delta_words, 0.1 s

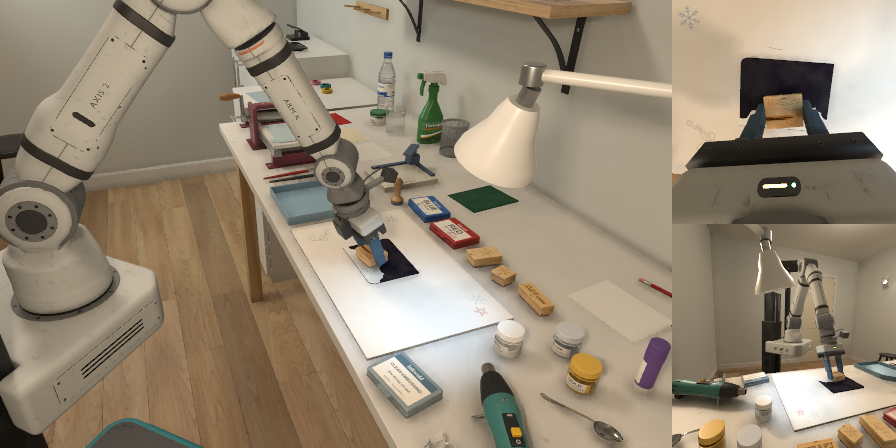R 72 551 855, 32 93 18, 50 0 -87, 50. Camera 583, 0 49 87, 100 0 0

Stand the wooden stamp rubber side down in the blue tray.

R left 9 up 23 away 16 tipaway 0 close 10
